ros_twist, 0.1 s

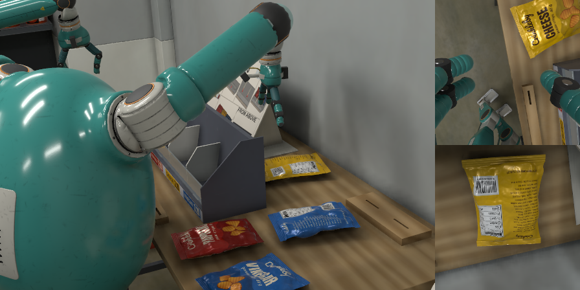R 567 -139 144, -1 0 -100, 69 72 0, 126, tips 0 -101 126, 12 102 129, -12 102 129. L 378 410 255, 24 14 -96, 73 -68 8, 60, tips 0 39 145, 12 -38 147, -12 -38 147. Base. Camera -705 -1018 672, 71 60 -36, 63 -78 -7

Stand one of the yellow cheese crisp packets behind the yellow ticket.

right_twist: {linear: {x: 0.025, y: -0.029, z: -0.100}, angular: {x: 0.00, y: 0.00, z: 0.00}}
right_gripper: {position: 0.126}
right_thumb: {thumb_x: 0.000, thumb_y: 0.047, thumb_z: 0.042}
right_index: {index_x: 0.000, index_y: -0.045, index_z: 0.036}
right_middle: {middle_x: 0.000, middle_y: -0.055, middle_z: 0.035}
left_twist: {linear: {x: 0.000, y: 0.000, z: 0.000}, angular: {x: 0.00, y: 0.00, z: 0.00}}
left_gripper: {position: 0.060}
left_thumb: {thumb_x: 0.000, thumb_y: 0.000, thumb_z: 0.000}
left_index: {index_x: 0.000, index_y: 0.000, index_z: 0.000}
left_middle: {middle_x: 0.000, middle_y: 0.000, middle_z: 0.000}
cmd_vel: {linear: {x: 0.000, y: 0.000}, angular: {z: 0.00}}
